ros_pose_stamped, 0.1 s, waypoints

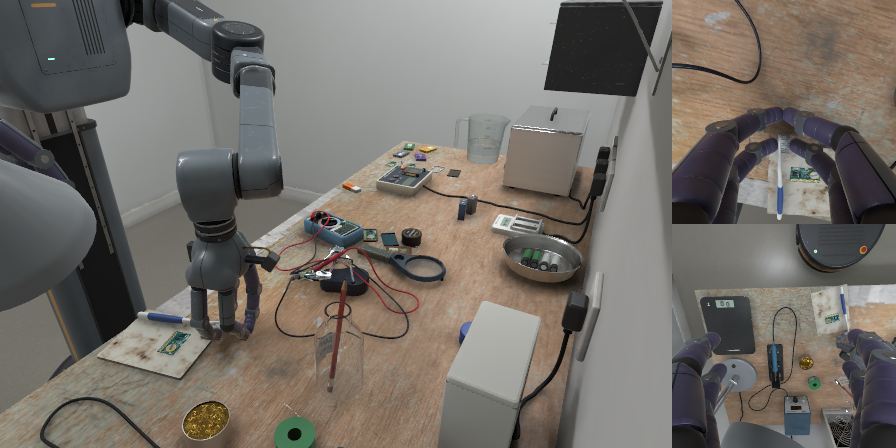R 536 -395 305, 0 0 -100, 0 100 0, 151, tips 22 -87 176, 22 87 176, -22 87 176, -22 -87 176. L 630 -159 29, 0 1 -100, 26 -96 -1, 0, tips 22 7 175, 22 -10 176, -22 -16 176, -22 16 176. Camera 1075 -550 515, -46 75 -47, 86 51 -2
right_pose: {position: {x: 0.5360, y: -0.3952, z: 0.3045}, orientation: {x: 0.001, y: 1.000, z: 0.000, w: 0.000}}
right_gripper: {position: 0.1513}
right_thumb: {thumb_x: 0.0221, thumb_y: -0.0874, thumb_z: 0.1760}
right_index: {index_x: 0.0221, index_y: 0.0872, index_z: 0.1761}
right_middle: {middle_x: -0.0221, middle_y: 0.0872, middle_z: 0.1761}
right_ring: {ring_x: -0.0221, ring_y: -0.0872, ring_z: 0.1761}
left_pose: {position: {x: 0.6303, y: -0.1590, z: 0.0291}, orientation: {x: -0.991, y: -0.134, z: 0.002, w: 0.003}}
left_gripper: {position: 0.0000}
left_thumb: {thumb_x: 0.0221, thumb_y: 0.0065, thumb_z: 0.1753}
left_index: {index_x: 0.0221, index_y: -0.0096, index_z: 0.1756}
left_middle: {middle_x: -0.0221, middle_y: -0.0156, middle_z: 0.1756}
left_ring: {ring_x: -0.0221, ring_y: 0.0165, ring_z: 0.1756}

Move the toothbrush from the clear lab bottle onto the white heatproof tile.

right_pose: {position: {x: 0.5357, y: -0.3949, z: 0.3048}, orientation: {x: 0.001, y: 1.000, z: 0.000, w: 0.000}}
left_pose: {position: {x: 0.6293, y: -0.1597, z: 0.0217}, orientation: {x: -0.991, y: -0.133, z: -0.001, w: 0.002}}
left_thumb: {thumb_x: 0.0221, thumb_y: 0.0038, thumb_z: 0.1742}
left_index: {index_x: 0.0221, index_y: -0.0057, index_z: 0.1748}
left_middle: {middle_x: -0.0221, middle_y: -0.0112, middle_z: 0.1742}
left_ring: {ring_x: -0.0221, ring_y: 0.0129, ring_z: 0.1742}
